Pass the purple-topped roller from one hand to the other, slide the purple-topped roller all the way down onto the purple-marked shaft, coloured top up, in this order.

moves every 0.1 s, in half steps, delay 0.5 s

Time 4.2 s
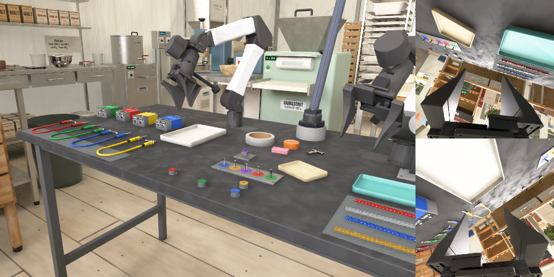C516 R481548516470575441550460423075 L587549422438567460567519428075

hold
R508498484503492504500
R522496457507476508500
R540494428511462514500
R551494411512452520500
R563502409510448523500
R575518413511448522500
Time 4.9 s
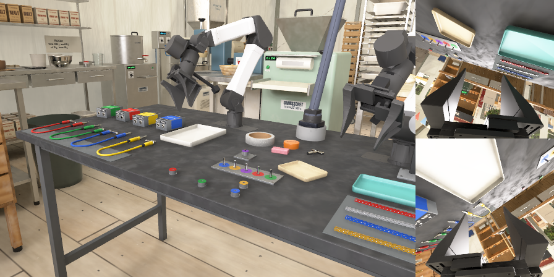C516 R481548516470575441550460423075 L587549422438567460567519428075

R579526417509450522500
R582530421507452522500
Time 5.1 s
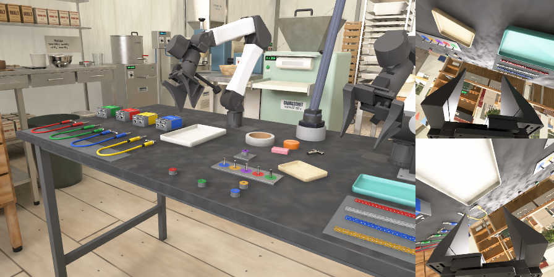C516 R484549511474576441558463427075 L586549422438567460567519428075

R583536426505452521500
R586548434505454521500
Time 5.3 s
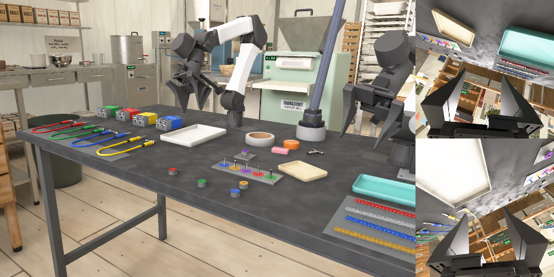C516 R490549503479577440571470436075 L586549422438567460567519428075

R585552445504456518500
R582550455502460517500
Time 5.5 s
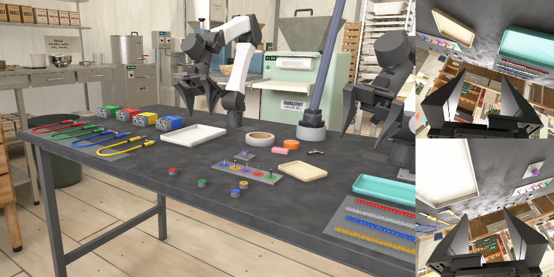C516 R498551495484578440582477448075 L587549422438567460567519428075

R574544462502466514500
R561540469502472514500
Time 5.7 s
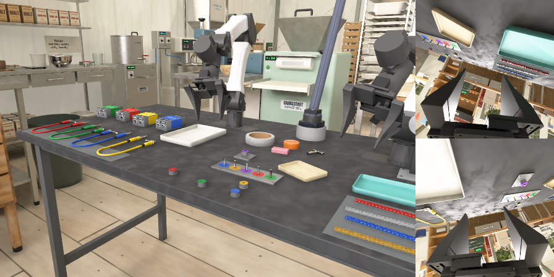C516 R505553488488578438591483461075 L587549422438567460567519428075

R549532476501478512500
R536522478498482508500
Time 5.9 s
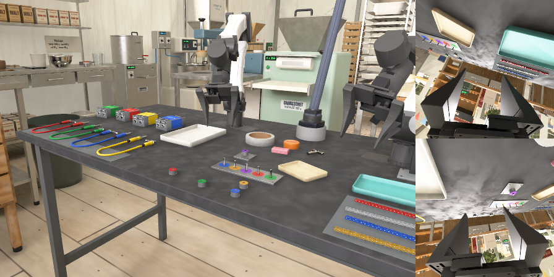C516 R513557481492578437596489475075 L586549422438567460567519428075

R523514485499488506500
R511512492
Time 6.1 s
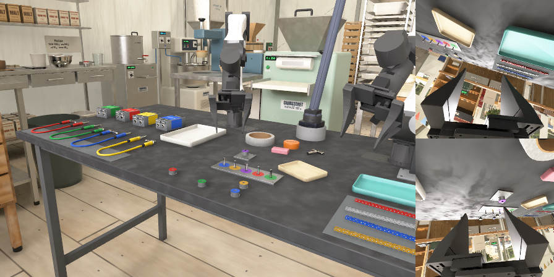C516 R521560477496577437599494487075 L587549422438567460567519428075

hold
hold
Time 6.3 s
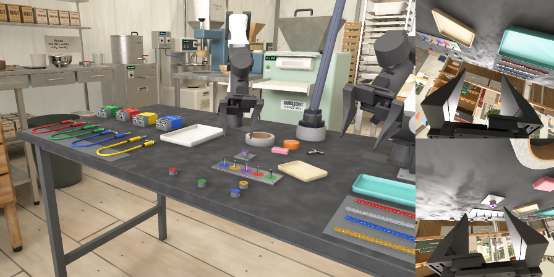C516 R527563474499577436600498495075 L586549422438567460567519428075

hold
hold
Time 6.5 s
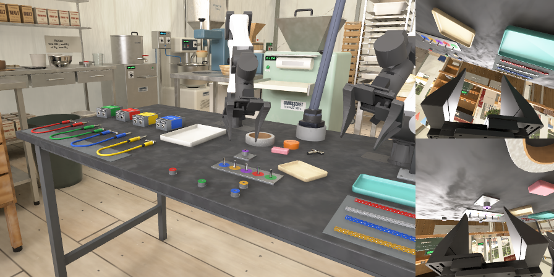C516 R530564472500576435600500500075 L587549422438567460567519428075

hold
R497510480497506494461
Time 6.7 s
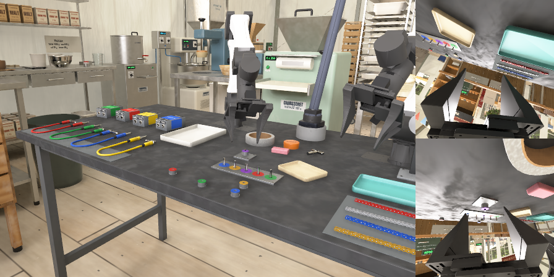C516 R531565472501577436600500501075 L587549422438567460567519428075

R493518465495512488500
R496522460494512486500
R495520461493512487500
R497518471
R498520486497504496500
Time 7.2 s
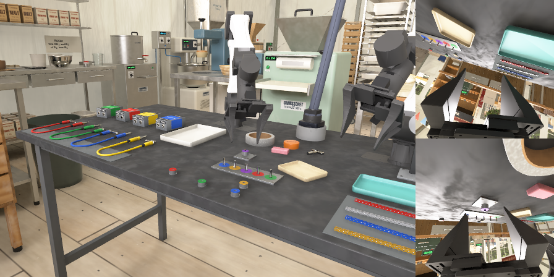C516 R531565472501577436600500501075 L587549422438567460567519428075

R500516496
R499514502
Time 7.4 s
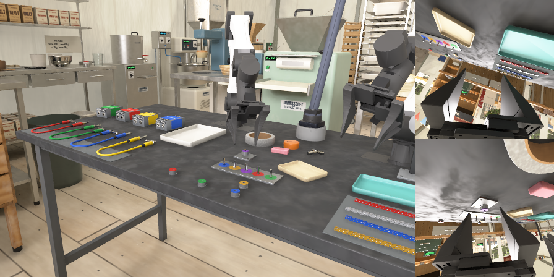C516 R530567470501576435600497498049 L587549422438567460567519428075

hold
hold
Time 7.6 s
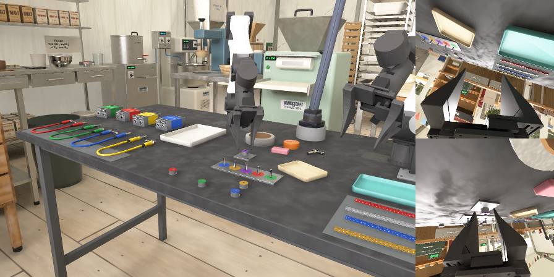C516 R530570467502576435600493495036 L587549422438567460567519428075

R501504503501500498464
R499496502500500500500 L495500502502500501500
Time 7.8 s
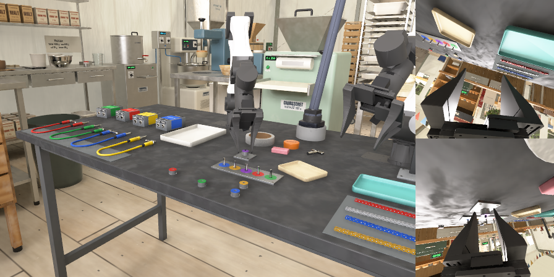C516 R530571465502575433599492493036 L587549422438567460567519428075

R500480500498500499500 L469492508513506509500
R496460498497500501500 L436484519528512519500
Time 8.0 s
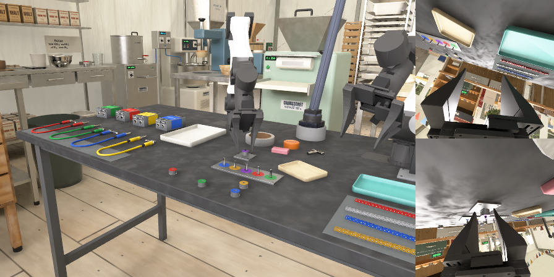C516 R530571465501574433599492493036 L587549422438567460567519428075

R496442498496496500500 L404470533541520530500
R498432495494492499500 L387464540550526535500
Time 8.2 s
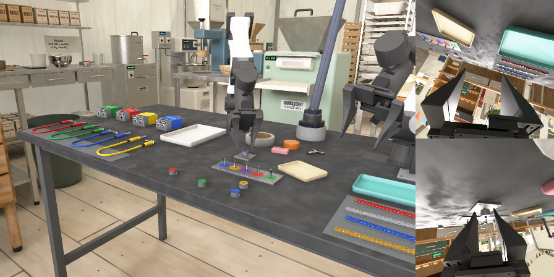C516 R530571465502574433599492493036 L586549422438567460567519428075

R499432484487484500500 L382466545555530533500
R502438474482478500500 L382472549560532531500
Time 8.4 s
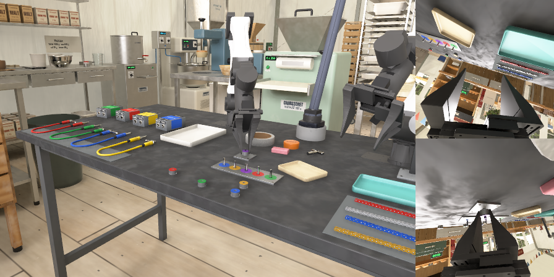C516 R530571465502574433599492494019 L586549422438568460567520428075

R502450474482472500500 L386482554563534526500
R504460475483470498500 L392494557567538523500
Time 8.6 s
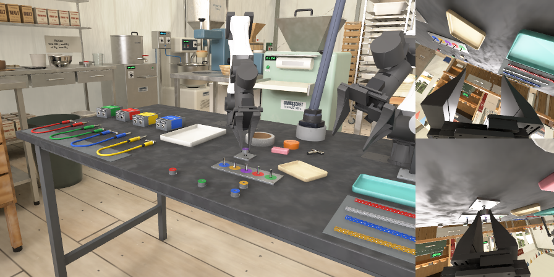C516 R530568465502574433599492494019 L580549425432568472562531428075

R501468476485472499500 L409506554563538517500
R502474474485474499500 L425514549559538513500
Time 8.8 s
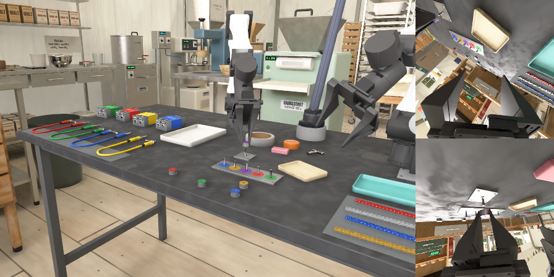C516 R530563464504573431600491497019 L569546429423563489551550430075

R502476474487476500500 L443516545550534508500
R502478474488478498500 L457516539541530503500
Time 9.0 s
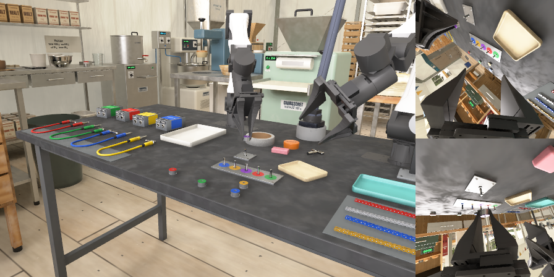C516 R530559462510569428599491505019 L559544433417555509538567437075

R500478478488480498500 L470512532532524503500
R500480482489482499500 L477508522524518501500
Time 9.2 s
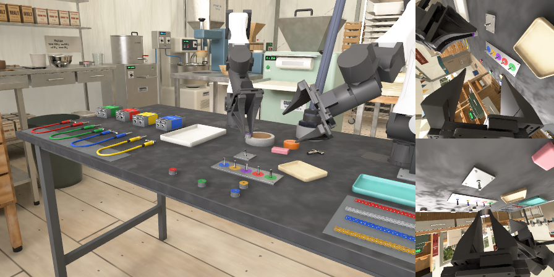C516 R531557461517567427598491515019 L549544438416545530526582449075

R500484487491484500500 L486504513515512501500
R502486488494486499500
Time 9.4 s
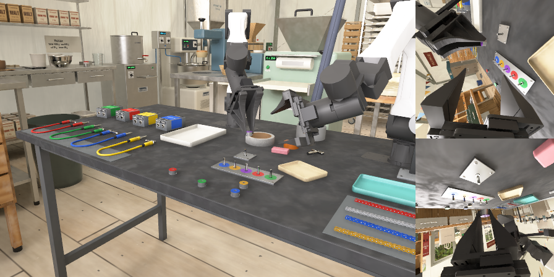C516 R531554459524564426597491523019 L542546443419535547517591462075

R500490491496490498500
R499492493496492498500
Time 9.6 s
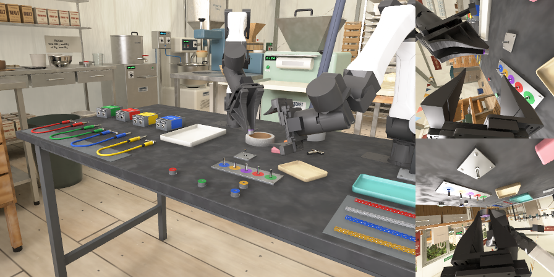C516 R532553458529561426595491530019 L539548446423528557513595472075

hold
hold
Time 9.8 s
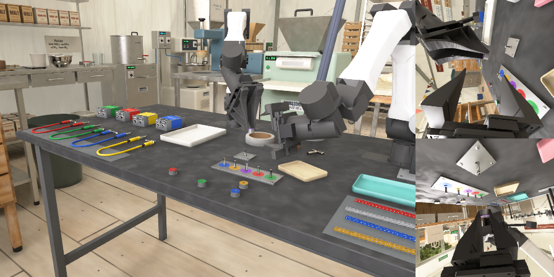C516 R532552457533559426593492535019 L537549448426524563512597478075

hold
R498498495
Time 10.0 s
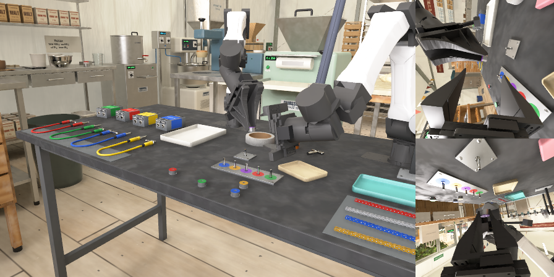C516 R532551456536558427592492539019 L537549448426523564512597479075

hold
hold
